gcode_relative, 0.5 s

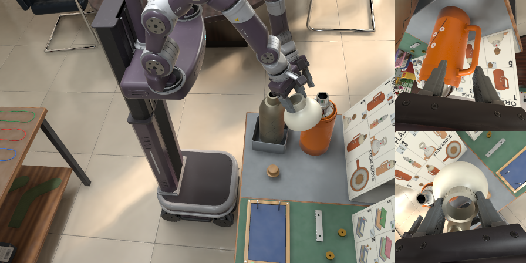R 489 -230 427, 40 -4 -91, -51 -84 -19, 55. L 540 29 220, 47 -54 -70, 73 68 -4, 48. Base. Camera 423 -1042 1344, -20 58 -79, 98 16 -13

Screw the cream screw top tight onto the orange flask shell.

T1 G91 G1 X63.0 Y95.0 Z-14.6 A-0.4 B11.1 C16.4 S40.3
T2 G91 G1 X27.4 Y19.8 Z-38.6 A-2.7 B-5.2 C-6.8 S47.9
